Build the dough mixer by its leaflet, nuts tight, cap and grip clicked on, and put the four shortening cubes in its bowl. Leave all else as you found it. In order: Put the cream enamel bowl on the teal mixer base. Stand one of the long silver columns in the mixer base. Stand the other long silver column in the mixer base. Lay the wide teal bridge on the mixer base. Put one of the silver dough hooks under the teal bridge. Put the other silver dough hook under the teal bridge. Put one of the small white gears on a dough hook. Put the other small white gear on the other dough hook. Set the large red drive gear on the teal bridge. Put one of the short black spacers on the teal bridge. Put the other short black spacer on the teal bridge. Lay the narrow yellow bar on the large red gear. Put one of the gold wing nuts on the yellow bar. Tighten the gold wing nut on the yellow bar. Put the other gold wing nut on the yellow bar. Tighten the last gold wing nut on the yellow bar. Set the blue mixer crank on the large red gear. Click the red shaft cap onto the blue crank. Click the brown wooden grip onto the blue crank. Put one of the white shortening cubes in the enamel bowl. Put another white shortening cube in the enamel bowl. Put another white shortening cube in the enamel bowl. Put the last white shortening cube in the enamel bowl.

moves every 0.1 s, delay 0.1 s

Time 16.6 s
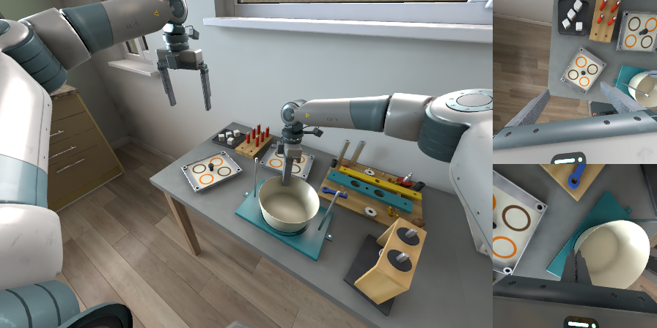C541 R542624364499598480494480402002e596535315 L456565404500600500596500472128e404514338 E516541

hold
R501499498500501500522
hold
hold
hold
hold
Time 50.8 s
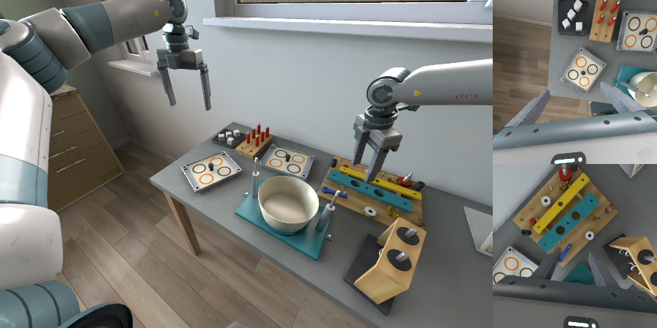C541 R602600356517599499498500400069e633511285 L455565404500600500596500472128e404514338 E516541

R536521512502523506500
R535522513502523506500
R533524514503523506500e508522502
R530526513503523506500
R526530513503522506500
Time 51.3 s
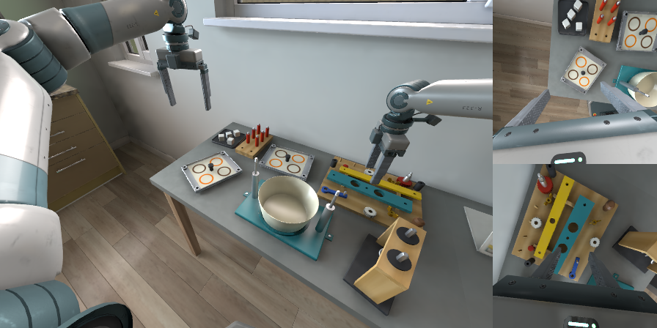C541 R616610361507600497465500406069e638520285 L455565404500600500596500472128e403514338 E516541

R518534509503521505500
R512536506503518504500
R506530502503512502500
R503521501502506501500
R500511500
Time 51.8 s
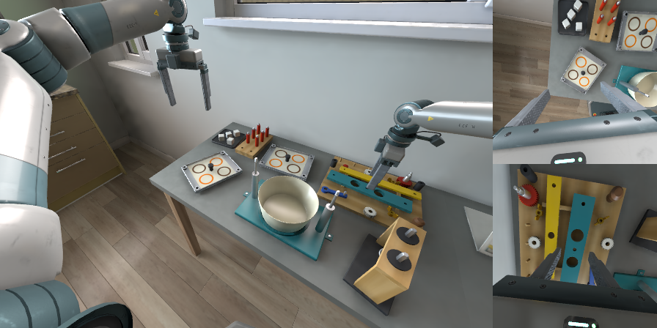C541 R623623365500600500442500419069e640529285 L455565404500600500596500472128e403514338 E516541

R499505499
hold
hold
hold
hold
hold
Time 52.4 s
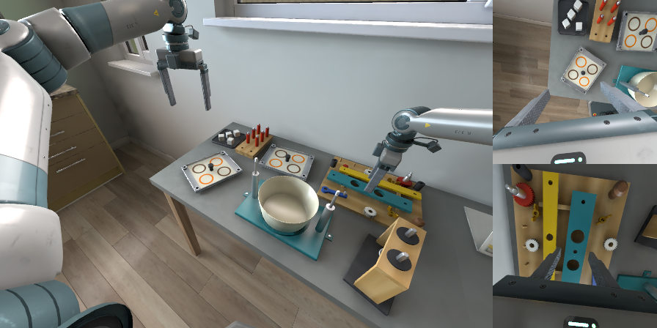C541 R622626365500600500441500419069e640530286 L455565404500600500596500472128e403514338 E516541

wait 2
R500504499
R500510499
R499517498
R499521499500501500500
R500519499
R500515499
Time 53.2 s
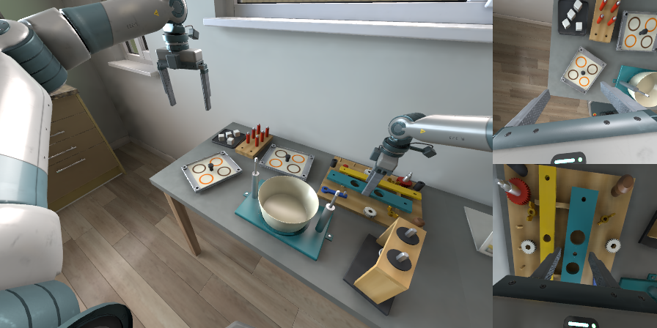C541 R622632365500600500441500419069e640534287 L455565404500600500596500472128e403514338 E516541

hold
hold
R500500498
R500500498500500500473
hold
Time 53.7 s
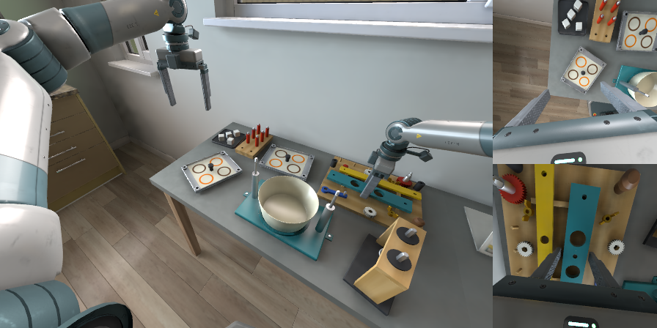C541 R622634365500600500441500420055e640535287 L455565404500600500596500472128e404514338 E516541

hold
hold
R500499499
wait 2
R500493499
R500486499e497493501
R498471498e497484499
R493457497
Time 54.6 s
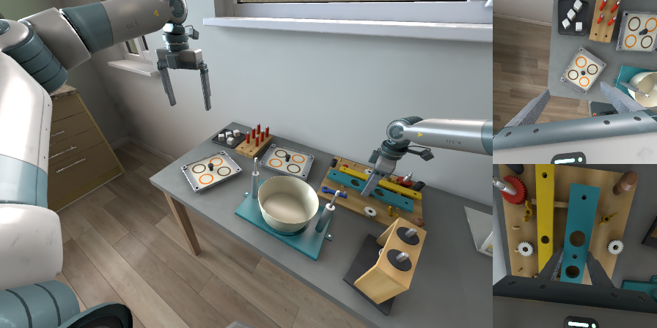C541 R622631365500600500441500420056e640532286 L455565404500600500596500472128e403514338 E516541

R482447495500499500500
R471444492
R461447489
R454451486500499500500
R450454485e486469501
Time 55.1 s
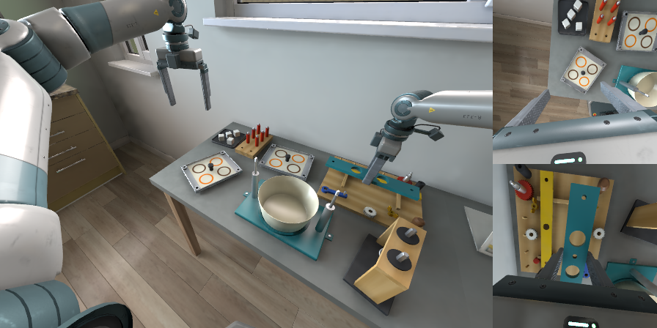C541 R611610362500600500441500419056e638519284 L455565404500600500596500472128e403514338 E516541

R448455484e483469502
R447456484e481470503
R447458484500499500500e479472504
R447459484e478473505
R446459485e476474506
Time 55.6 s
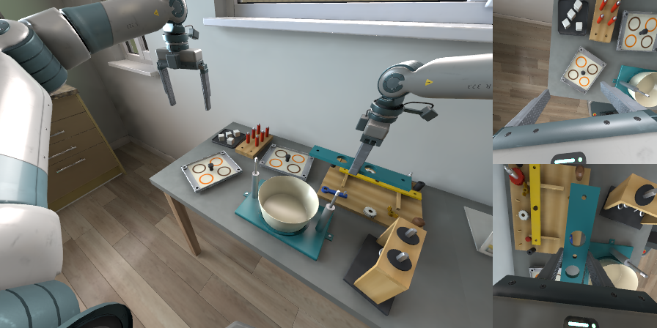C541 R589593356501600500442501418056e631506284 L455565404500600500596500472128e404514338 E516541

R444462484500499501500e474475507
R443465483e472476508
R441469482e469477509
R439474482500499500500e467480511
R437481482e464482513
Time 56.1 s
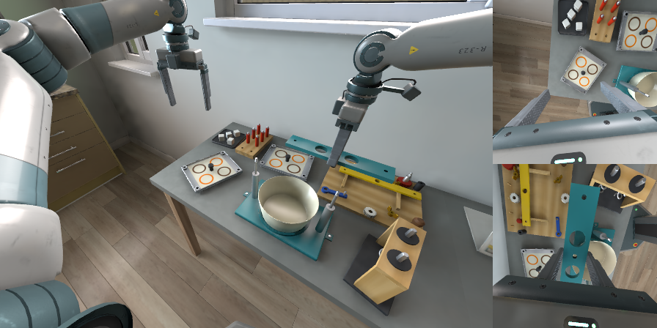C541 R564579350500600500443501418056e620495286 L455565404500600500596500472128e404514338 E516541

R437488482e463485514
R442498483500499501500e465491515
R451508484e470497516
R466519488e479505516
R479526492500499501500e486510515
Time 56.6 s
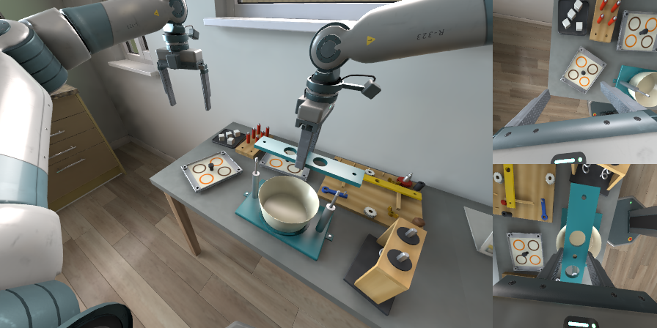C541 R542580344501600500444501417056e607491292 L456565404500600500596500472128e404514338 E516541

R491526496
R497520497
R500510498
R501503498500500500500
hold
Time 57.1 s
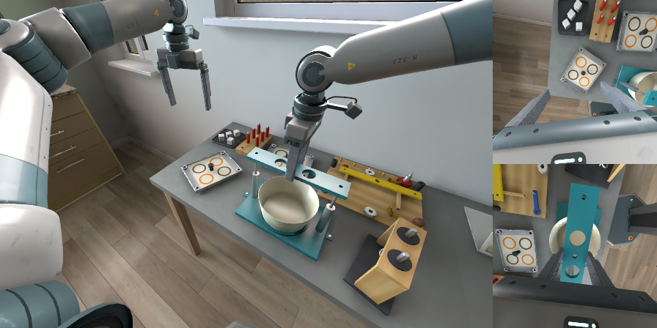C541 R539588343500600500444500417056e605494294 L456565404500600500596500472128e404514338 E516541

hold
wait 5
R501499498
R501501498
R501503498
R501504499
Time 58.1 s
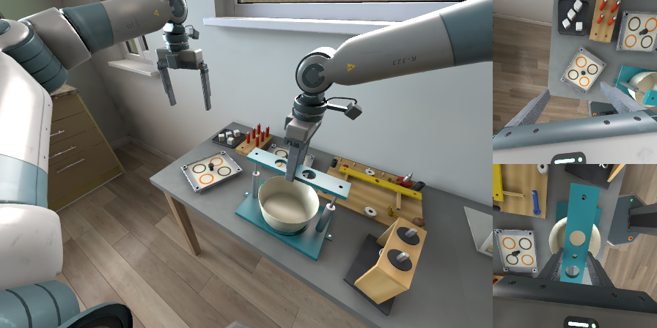C541 R539588343500600500444500417056e605494295 L456565404500600500596500472128e404514338 E516541

R500504499
R500504499
R500505498
R501505498
R501505498
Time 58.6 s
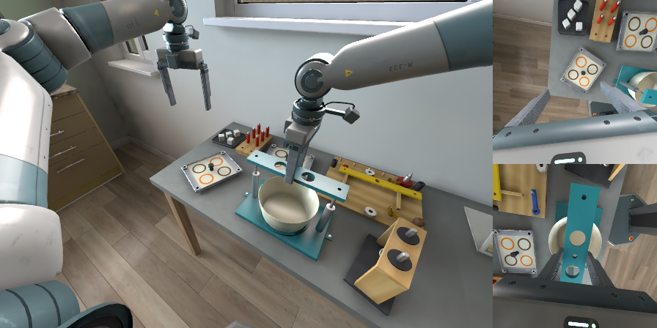C541 R539591343500600500444500417056e605495296 L456565404500600500596500472128e404514338 E516541

R501504499
R501504499
R500503499
hold
hold
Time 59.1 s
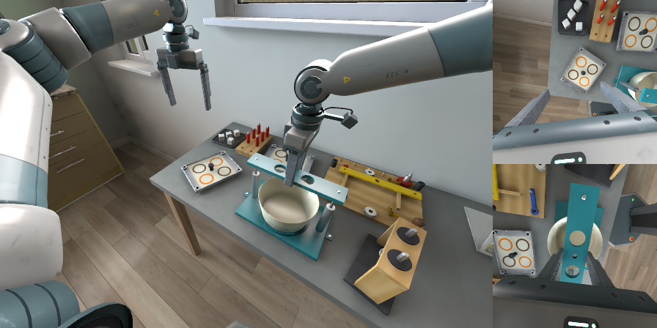C541 R539593343500600500444500417056e605496296 L456565404500600500596500472128e404514338 E516541

hold
R501506498
R501514498
R501524498
R501530499e496516512
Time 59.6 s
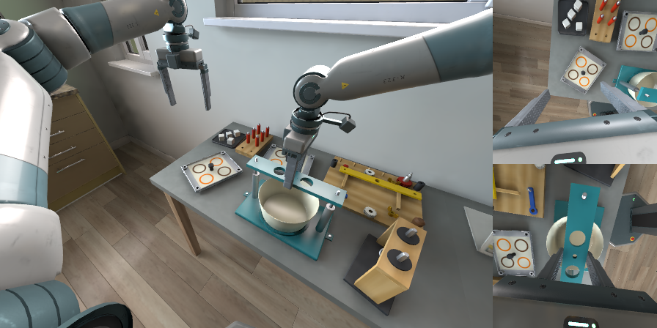C541 R539598343500600500444500417056e605499298 L456565404500600500596500472128e404514338 E516541

R501527499e496514511
R500520498e496511508
R500510498e498507505
hold
R501499499
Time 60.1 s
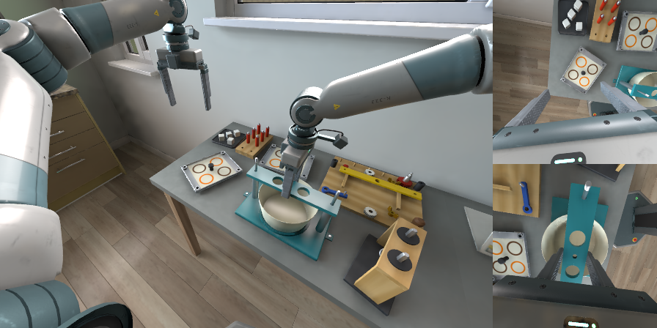C541 R539606343500600500444500417056e604502300 L456565404500600500596500472128e404514338 E516541

hold
hold
R501500499500500500512
hold
hold
hold
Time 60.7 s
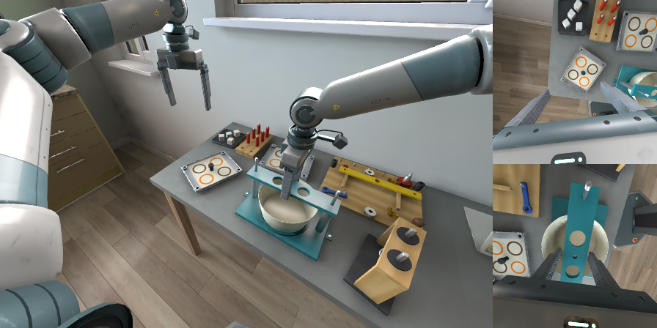C541 R539606343500600500444500417068e604502301 L456565404500600500596500472128e404514338 E516541

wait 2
E491501
E468503
E434505
E404508
E387509
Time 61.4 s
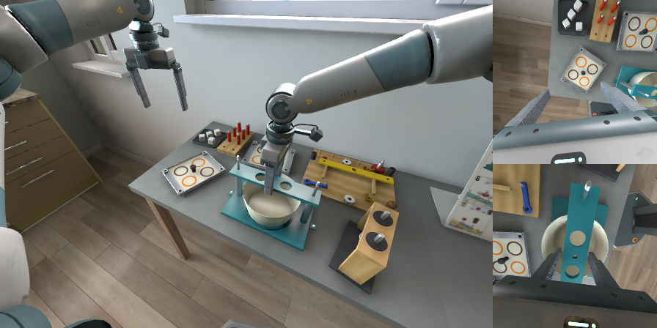C542 R513606348500600500464500407068e586502321 L418565389500600500600500494128e382514314 E503542

E389509
E411507
E445504
hold
hold
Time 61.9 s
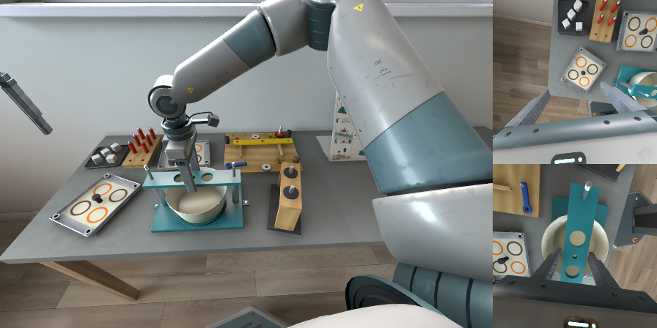C544 R462605341500600500506500400068e539501347 L358564339500600500593500536128e357513255 E479544

hold
hold
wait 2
R501493499
R502485499
R504472500500499500500
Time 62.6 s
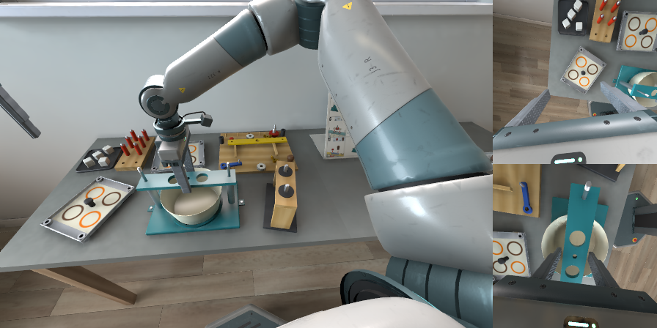C544 R461604340500600500507500400068e538500347 L357564337500600500593500537128e357513254 E478544

R510461500500497500500
R523456502500494500500
R537456503500492500500e543482495
R552463506500491500500e555486497
R560470507500491500500e563490497
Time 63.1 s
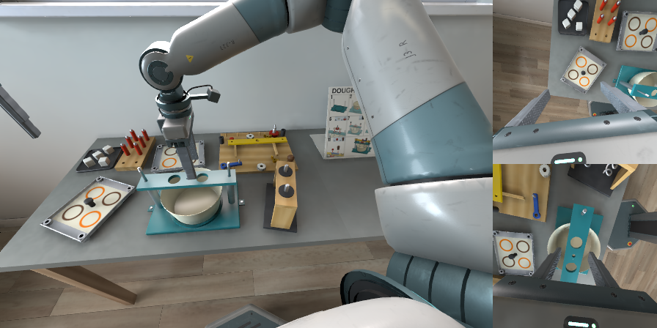C544 R471587342500600500515500401068e553493344 L357564337500600500593500537128e357513254 E478544

R566478508500491500500e567497497
R568483508500491500500e568502496
R569487507500491499500e569506494
R570490507499491499460e569511492
R570491507499491499460e569515490
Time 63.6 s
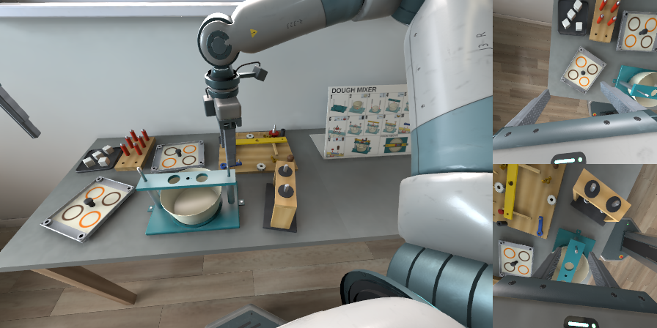C544 R498580345499600501528501404047e582493342 L357564337500600500593500537128e357513254 E478544

R570493508500491499479e568518487
R570496508500491499500e566521485
R568502508500491499500e564525483
R563512507500491499500e557529484
R555521506500491499500e548532487
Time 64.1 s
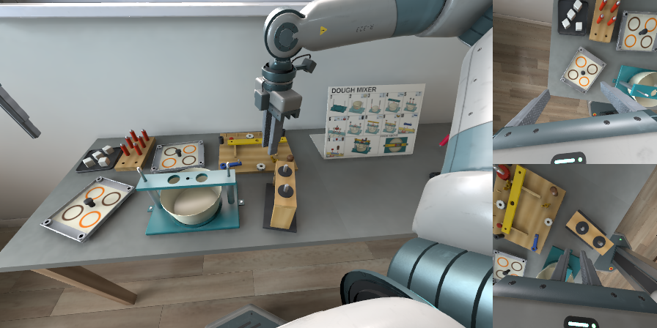C544 R527580349499600500541501409026e611502335 L357564337500600500593500537128e357513254 E478544

R540530504500493499500e533530494
R524534502500494499500e519525500
R511530500e507517504
R504522500e501510505
R501512499
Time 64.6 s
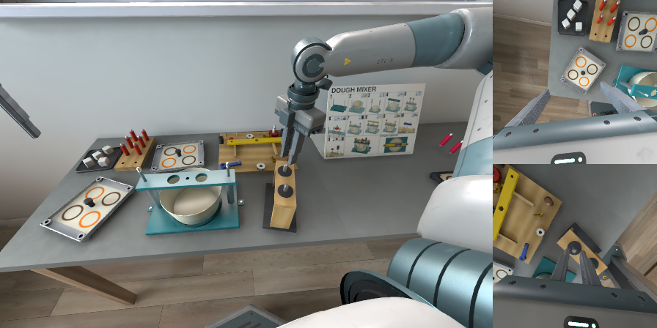C544 R537592350500600500548500412026e620512333 L357564338500600500593500537128e357513254 E478544

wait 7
R500499499
hold
hold
hold
hold
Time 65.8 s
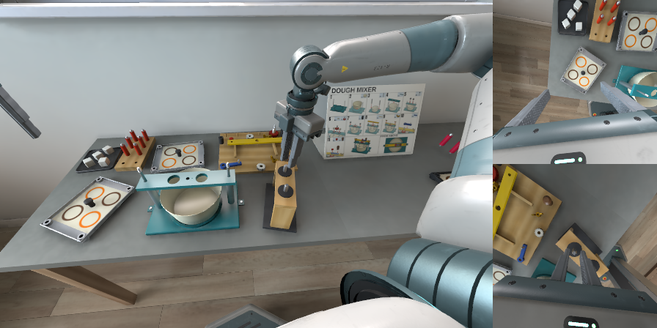C544 R537594350500600500548500412026e620512334 L357564338500600500593500537128e357513254 E478544

hold
R500502499500496500500
R500505499500492500500
R500510499500487500500
R500513500500483500500
R500515500500482500500
R499516499500482501500
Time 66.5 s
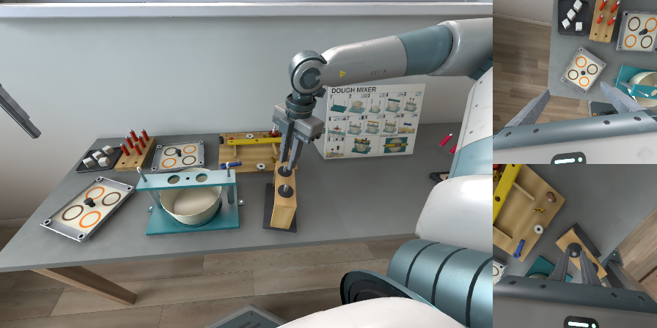C544 R537597350500600500561500421026e619515335 L357564338500600500593500537128e357513254 E478544

R499514499500486501500
R500511499500490500500
R500506499
R500503499501498500500
hold
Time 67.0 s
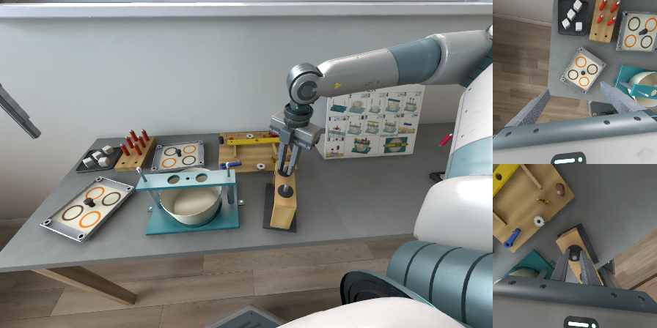C544 R537602350500600500573500432026e619518337 L357564338500600500593500537128e357513254 E478544

hold
hold
R501499499500500500474
hold
hold
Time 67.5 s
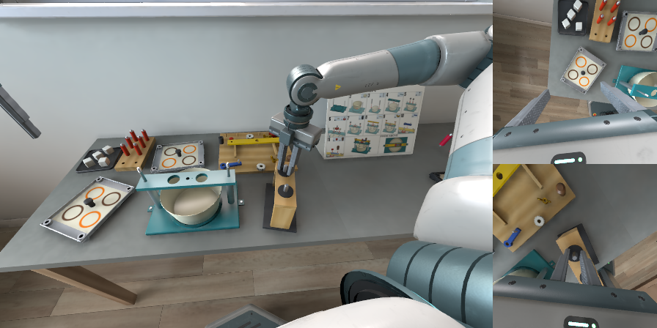C544 R537602350500600500573500432011e619518337 L357564338500600500593500537128e357513254 E478544

hold
R500499499
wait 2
R500492499e498494499
R500484499e499491497
R500469499e500485494
R500456499e500482492
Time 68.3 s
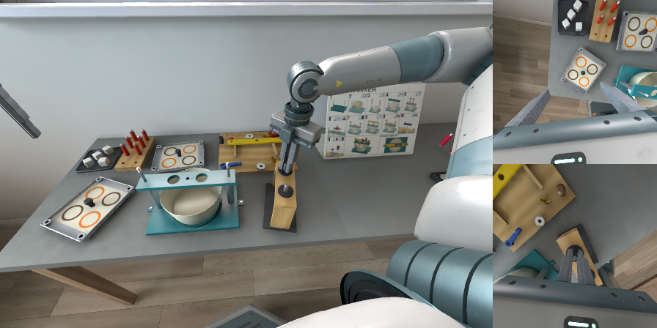C544 R537598350500600500573500432011e620516335 L357564337500600500593500537128e357513254 E478544

R500443499e500477489
R500435499e499475488
R501431499e497474488
R500431498e496473488
R499437498500498500500e493475491
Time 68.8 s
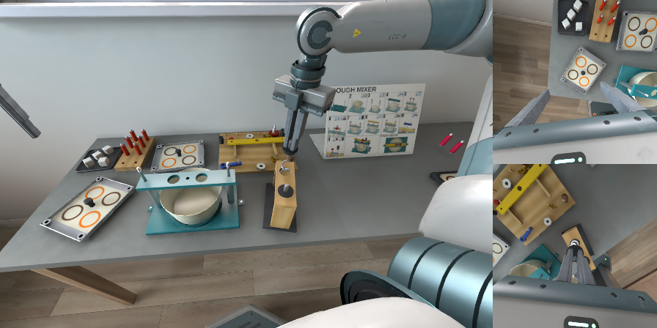C544 R537573350500600500573500432011e620505330 L357564337500600500593500537128e357513254 E478544

R495444498500496500500e489476494
R482452496500493500500e478474500
R468458494500491500500e466472505
R452466492500489500500e453470510
R442473491500487500500e445471513
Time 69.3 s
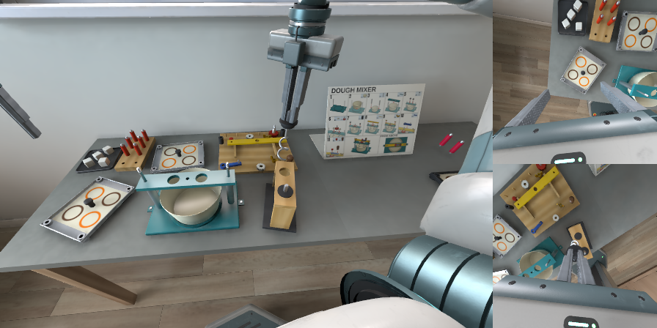C544 R528553349500600500579500439011e610494329 L357564338500600500593500537128e357513254 E478544

R436480490500486500500e440474514
R434485489500486500500e437478514
R433489489500486501500e435483513
R432493490500486501500e434487512
R432496490501486501500e434491511
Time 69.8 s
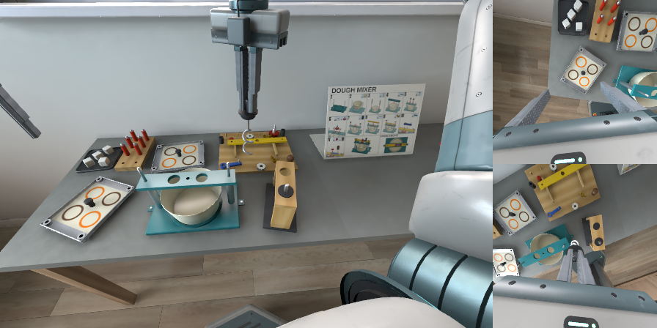C544 R501546345500600500590499456011e585484335 L357564337500600500593500537128e357513254 E478544

R432500490501486501500e433495510
R433503490501486501500e432499509
R433506491500486501500e432503507
R433510492500486501500e432506505
R435514492500487501500
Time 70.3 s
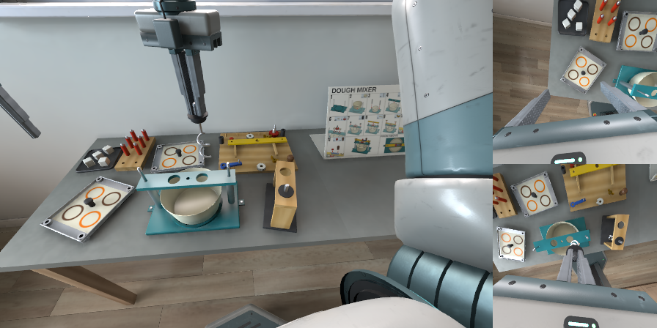C544 R472548342500600500597500475011e557483338 L357564337500600500593500537128e357513254 E478544

R439520492500487501500
R447526493500488501500
R462533495500489500500
R477535497501491501500
R490530498e487515507
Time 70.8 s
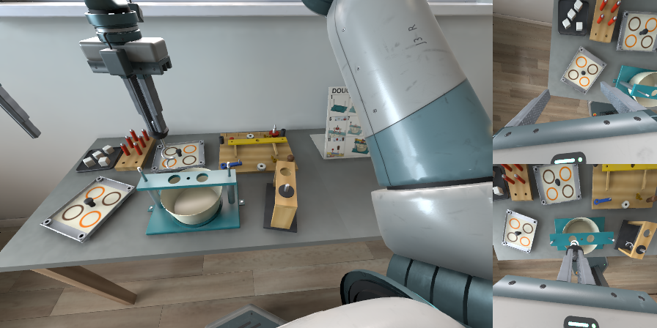C544 R451560340501600500600499492011e537490340 L357564337500600500593500537128e358513254 E478544

R498521499e494510505
R501511499e496506503
R502505499500500500500e497504502
hold
hold
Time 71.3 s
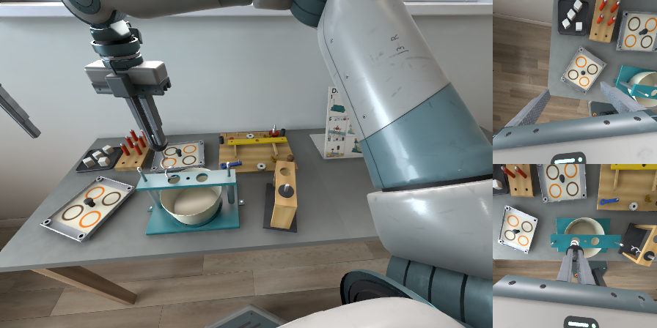C544 R450566340500600500600500494011e536492341 L357564337500600500593500537128e357513254 E478544

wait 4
R503498500
hold
hold
R502498499
hold
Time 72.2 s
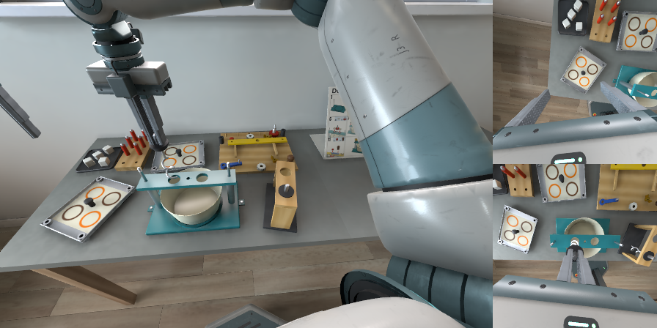C544 R451566340500600500600500494011e536492341 L357564337500600500593500537128e357513254 E478544

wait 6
R502500499
R502502499
R502504499
R501505499
R501505499
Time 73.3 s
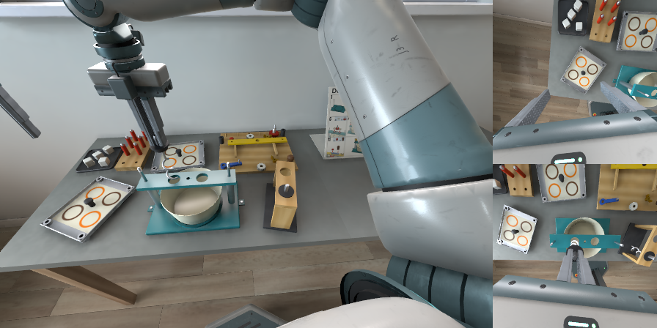C544 R451567340500600500600500494011e536493342 L357564337500600500593500537128e357513254 E478544

R501505499
R502505499
R502505499
R502504500
hold
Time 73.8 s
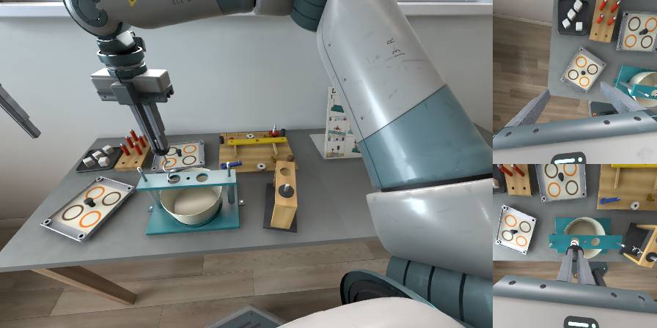C544 R451570340500600500600500494011e536494342 L357564337500600500593500537128e357513254 E478544

hold
hold
hold
R501504499
R502511499
R502524499
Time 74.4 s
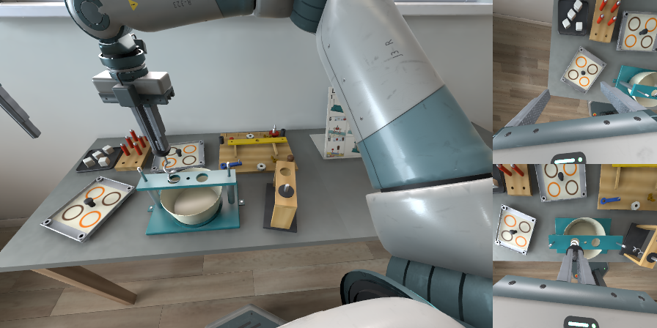C544 R451572340500600500600500494011e536495343 L357564337500600500593500537128e357513254 E478544

R502534499e495516508
R501542499e493520509
R501544499e492522510
R501541499e493522510
R502535499e494519508
